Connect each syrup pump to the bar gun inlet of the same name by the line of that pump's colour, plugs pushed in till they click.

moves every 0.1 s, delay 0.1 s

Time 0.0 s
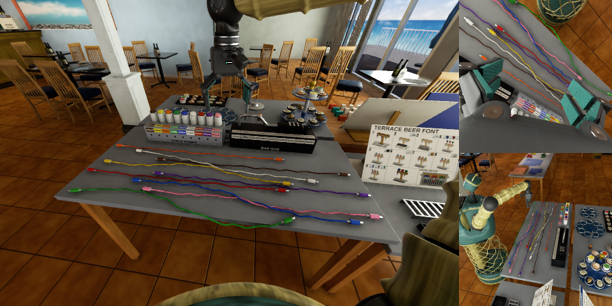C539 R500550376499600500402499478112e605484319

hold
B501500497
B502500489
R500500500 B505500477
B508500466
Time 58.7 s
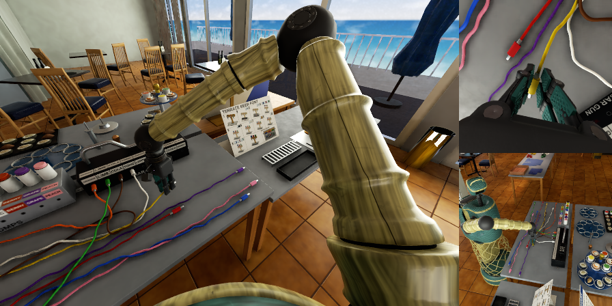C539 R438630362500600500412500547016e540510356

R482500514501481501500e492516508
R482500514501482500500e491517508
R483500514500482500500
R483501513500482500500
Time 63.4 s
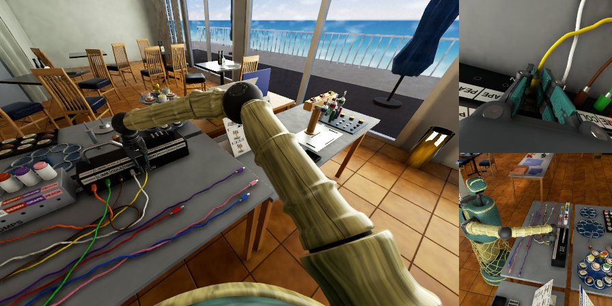C539 R401636396500600500420500441016e511547365

hold
R500500499500500500510
hold
hold
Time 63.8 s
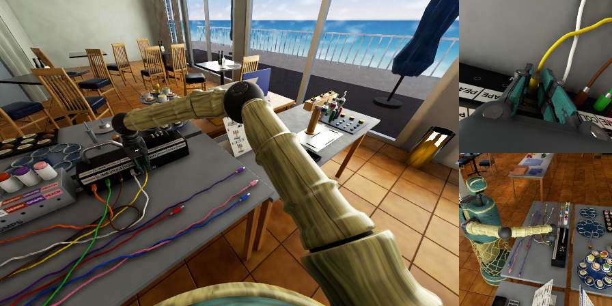C539 R401636396500600500420500440026e512546365

hold
R501498499
R505489494
R510480488500501500500
R514480483500507500500e517481500
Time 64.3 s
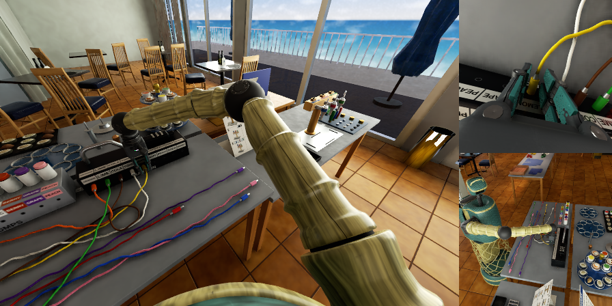C539 R402634395500600500420500440026e513544365

R516486480500514500500e518480499
R517493480500518500500e517480498
R518498479499519499500e516483498
R519500478499519499500e515484498
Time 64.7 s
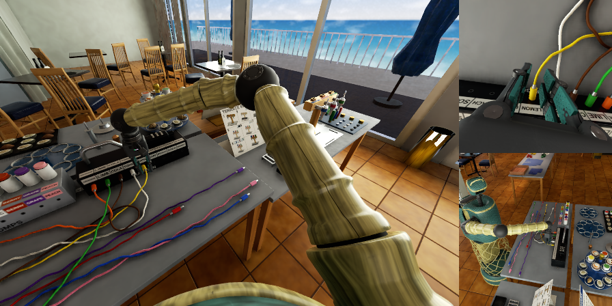C539 R408628387500600501410500456026e521535364

R520501478500519500500e515483497
R519501478500519500500
R519501478499519500500
R519500479499519500500
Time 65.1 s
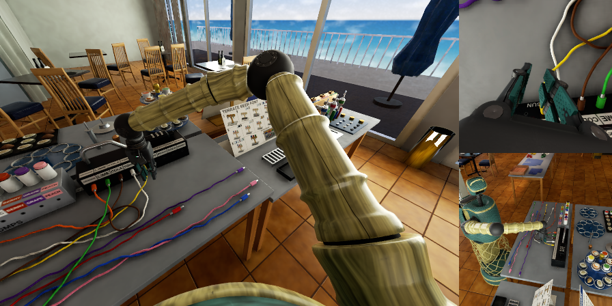C539 R417629377500600501401500484026e527527363

R519501479500519499500e512484495
R519501479500519499500
R519501478499518500500
R519501478499518500500
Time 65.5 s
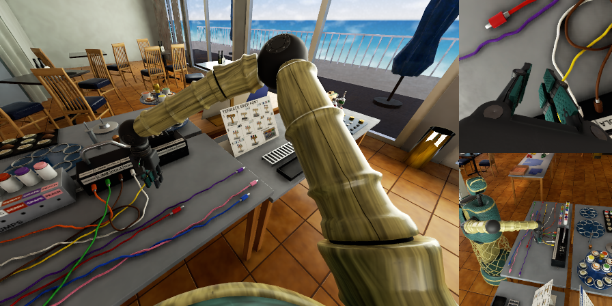C539 R425629368500600501401500513026e532519360

R519501479500519499500e508482491
R518500479500519499500
R519501479499518500500
R519501478500518500500e507482489
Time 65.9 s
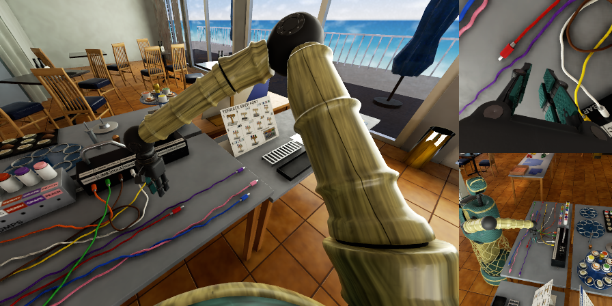C539 R433630358500600500409500541026e536510355

R519502478500519500500
R518504479499519500500
R517506480499519499500
R514512484500518499500e495489492
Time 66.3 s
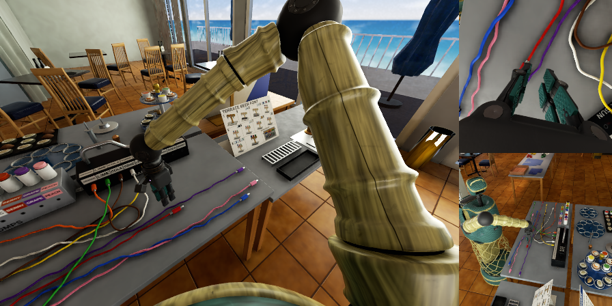C539 R442631348499600500424499565026e538502350

R510515489500515500500e493494495
R505511494500508500500e494498497
R502503498500503500500e498500499
R500499500
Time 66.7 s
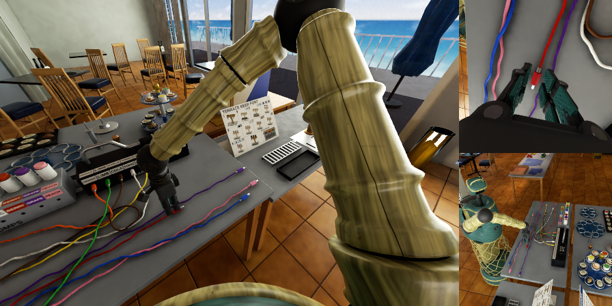C539 R446636343500600500440500580026e536498347

hold
R499501500500499500496
R498507502
R498514505
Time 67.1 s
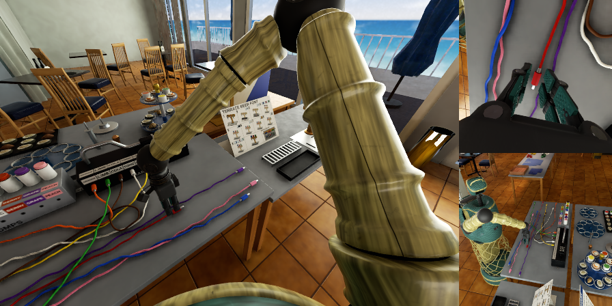C539 R446636343499600500440500580022e535499347

R498517505
R499517502501501501500e491508504
R500515500e492506503
R500512500500500500500
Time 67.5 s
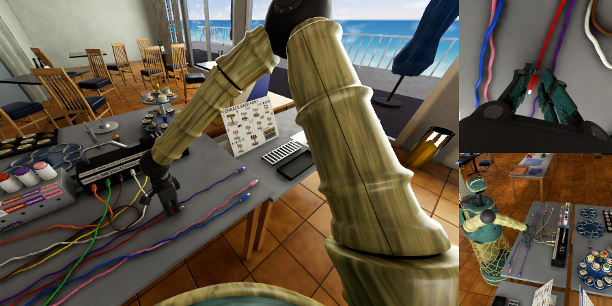C539 R446643345499600501440499580022e532502349

R499509500
R499506500
R500502500
hold
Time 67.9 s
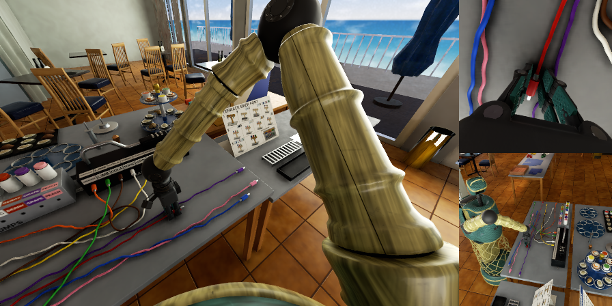C539 R445647345499600500440499580022e529504350

R500501500500500500478
hold
R500501500
hold
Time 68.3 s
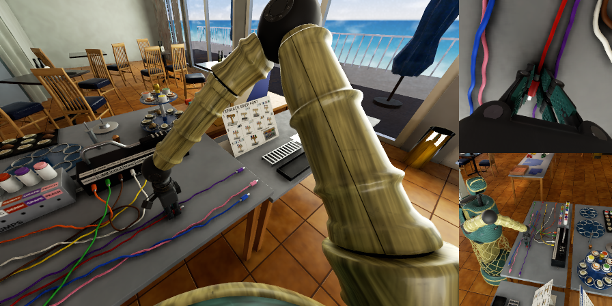C539 R445647345500600500440499580016e529504350

hold
hold
R500488500
R500475501500498500500e516490496
R500468504500491500500e524492499
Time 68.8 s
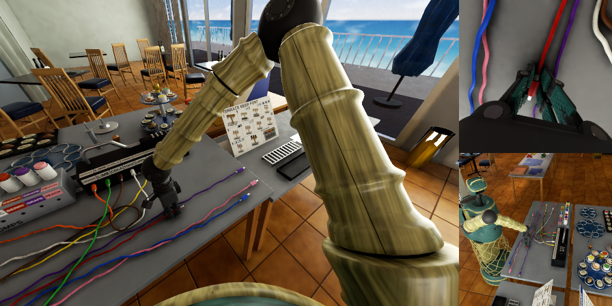C539 R446645345499600501440499580016e530503349

R501470509500484500500e526499504
R501477519500482500500e526506509
R501486527500482500500e522513512
R501493530500481500500e518517514
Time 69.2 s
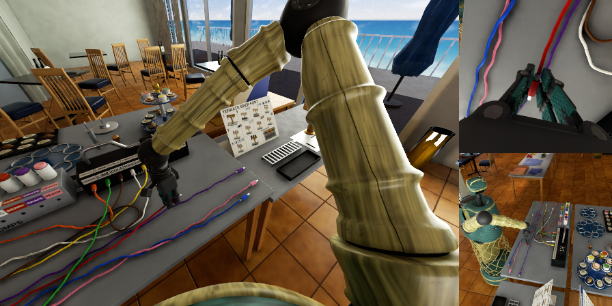C539 R446633350499600501425499567016e541502351

R501498532500481500500e515519514
R501500533500481500500e512519513
R501501532500481500500e511520512
R501500532500482500500e510519511
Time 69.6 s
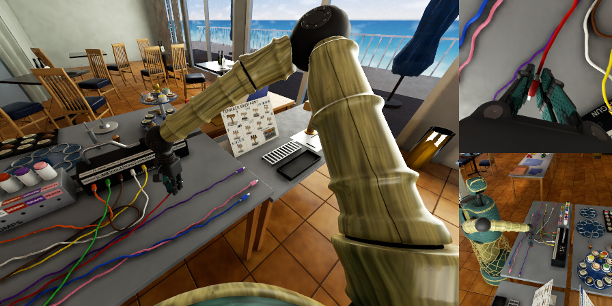C539 R446631363499600500409499542016e548510357

R501500532501482500500e509518511
R501500533501481500500e508518510
R502501533500481500500e507518509
R502501532500482500500e505518509
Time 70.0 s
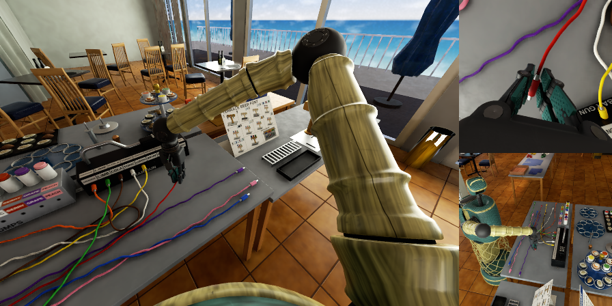C539 R447631378499600500401499515016e552519362

R501500532501482500500e504516508
R501500532501481500500e503517508
R501500532500481500500e502517507
R501500533500481500500e501517507
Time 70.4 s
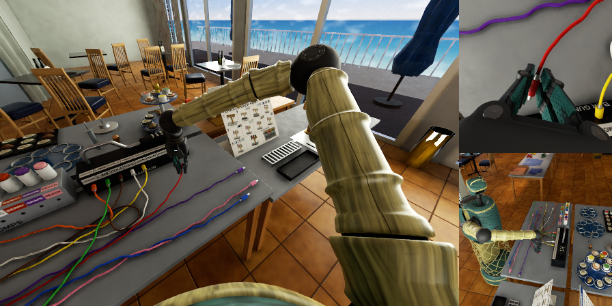C539 R448631392500600500401500486016e555527365

R501500533501481500500e500517507
R501500532501482500500
R501502531500482500500
R498505531501483500500
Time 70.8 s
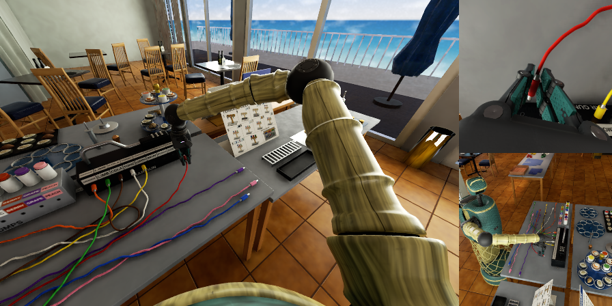C539 R449632407500600499409500459016e554534368

R496510530501485500500e490519506
R493514525501491500500e488521506
R492516518
R495510509
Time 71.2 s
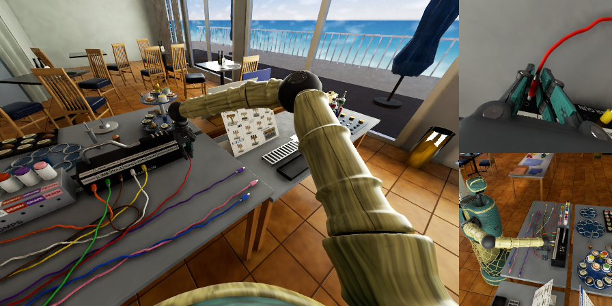C539 R447635420500600499419500441016e550542371

hold
R500499499
hold
hold
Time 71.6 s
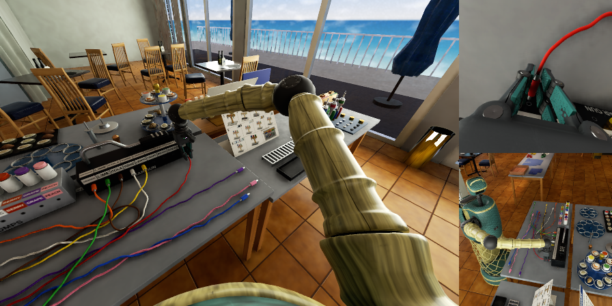C539 R446638422500600500420500441016e548544372

hold
hold
R498497500
R497497501
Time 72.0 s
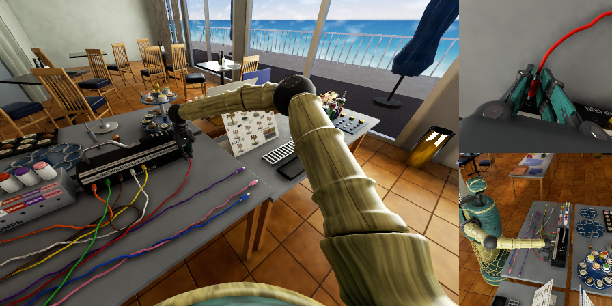C539 R446638422500600500419500441016e548544371

R497498502
R497500503
R497500504
R496500504
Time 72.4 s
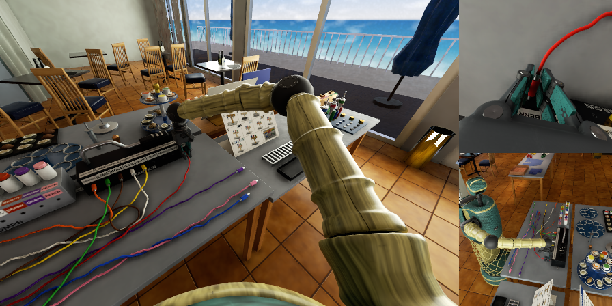C539 R444637423500600500419500441016e547544371

R496500504
R497500504
R497500505
R496500505
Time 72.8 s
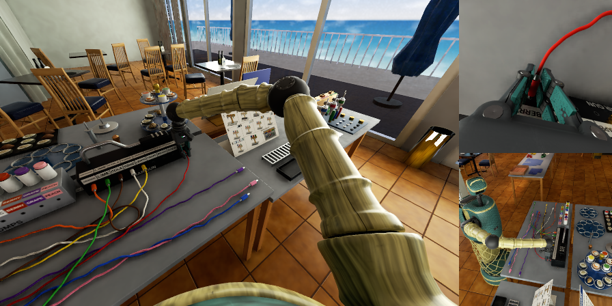C539 R443637425500600500420500441016e544545372

R496500505
R496500506
R495500507
R495500507
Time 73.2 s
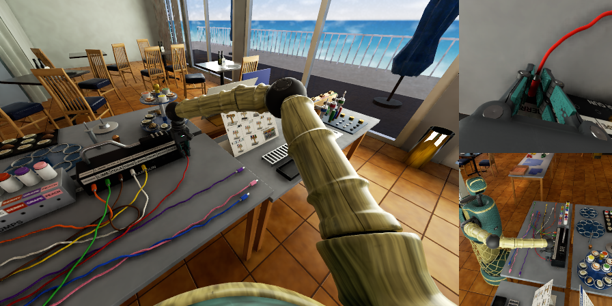C539 R442637426501600499420500441016e542546372

hold
hold
hold
R499500501
R501500499e506501501
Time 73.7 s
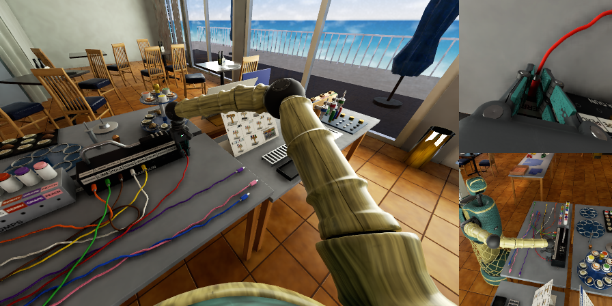C539 R442637427501600499420500441016e541546372

hold
hold
hold
hold
R500500499500500500512
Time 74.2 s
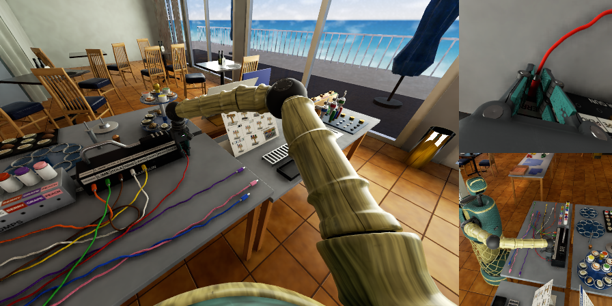C539 R442637427500600500419500441016e543546372

hold
hold
hold
R503494497
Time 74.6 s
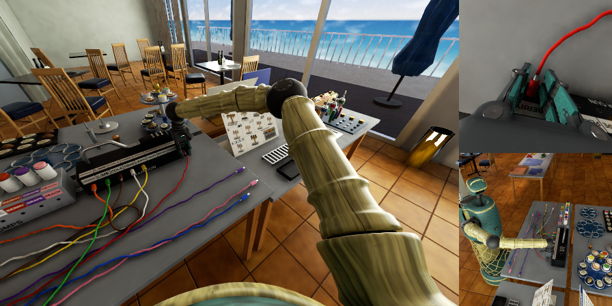C539 R442637426500600500419500441028e543546372

R508483491
R514478487500504500500
R521481486500511500500
R526490487499516500500e527485496
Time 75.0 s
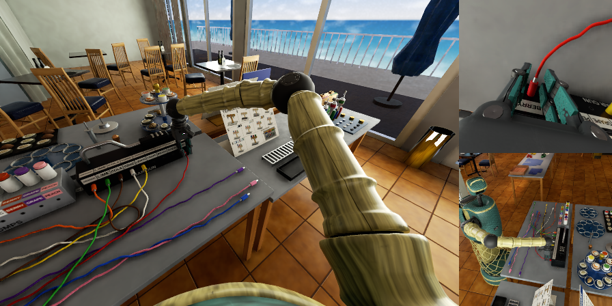C539 R446632423500600501418500443028e548541371

R529496490499518500500e529490497
R530499491499519500500e528490496
R529500490500519500500e526487494
R530500490500519499500e526489494
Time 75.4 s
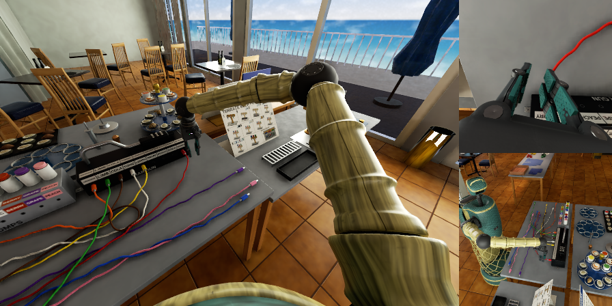C539 R458629418500600500406500466028e560535368

R530500491499519499500
R530501491499519500500
R530500490500519500500
R531500490500519500500e526490491
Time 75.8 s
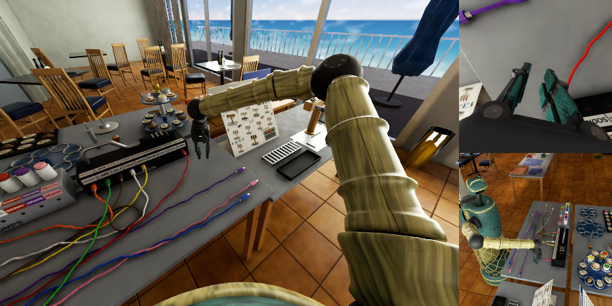C539 R471630414500600500400500495028e572530365

R530499491500519500500e525492491
R530500491499519499500e523492491
R529500491499518499500e523491490
R529501490500518500500e523491489
